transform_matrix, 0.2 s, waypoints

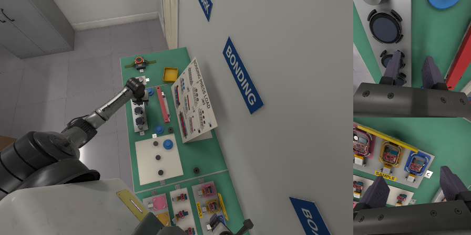R 160 -264 117, 18 -6 -98, -7 -100 5, 94. L 373 466 61, 0 0 -100, 69 -72 0, 40. Base. Head 41 69. Camera 202 37 845, 27 24 -93, 65 -76 0
right matrix: 0.982 -0.068 0.176 0.160 -0.057 -0.996 -0.062 -0.264 0.180 0.051 -0.982 0.117; gripper: 0.094
left matrix: 0.723 0.691 -0.002 0.373 0.691 -0.723 0.004 0.466 0.001 -0.004 -1.000 0.061; gripper: 0.040
base: 0.000 0.000 0.000
head: 0.713 1.199

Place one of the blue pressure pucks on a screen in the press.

right matrix: 0.982 -0.068 0.176 0.160 -0.057 -0.996 -0.062 -0.264 0.179 0.051 -0.982 0.117
left matrix: 0.723 0.690 0.003 0.423 0.690 -0.723 0.005 0.494 0.005 -0.002 -1.000 0.062
